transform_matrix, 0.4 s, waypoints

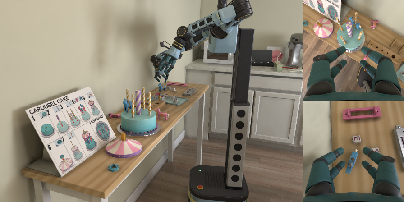R 472 -332 962, -20 -55 -81, -94 34 0, 42, tips 19 -29 131, 19 29 131, -19 29 131, -19 -29 131. L 386 458 1194, 48 13 -87, 26 -97 1, 34, tips 19 25 131, 19 -25 131, -19 -25 131, -19 25 131. Base. Camera 235 1983 1483, 14 -95 -29, -99 -14 0
right matrix: -0.280 -0.939 -0.202 0.472 -0.759 0.345 -0.552 -0.332 0.588 -0.001 -0.809 0.962; gripper: 0.042; thumb: 0.019 -0.029 0.131; index: 0.019 0.029 0.131; middle: -0.019 0.029 0.131; ring: -0.019 -0.029 0.131
left matrix: 0.837 0.261 0.481 0.386 0.229 -0.965 0.126 0.458 0.497 0.005 -0.868 1.194; gripper: 0.034; thumb: 0.019 0.025 0.131; index: 0.019 -0.025 0.131; middle: -0.019 -0.025 0.131; ring: -0.019 0.025 0.131
base: 0.000 0.000 0.000

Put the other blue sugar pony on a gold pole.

right matrix: -0.382 -0.884 -0.270 0.473 -0.714 0.467 -0.521 -0.335 0.586 -0.006 -0.810 0.891; gripper: 0.039; thumb: 0.019 -0.027 0.131; index: 0.019 0.028 0.131; middle: -0.019 0.027 0.131; ring: -0.019 -0.027 0.131
left matrix: 0.837 0.261 0.481 0.386 0.229 -0.965 0.125 0.458 0.497 0.005 -0.868 1.194
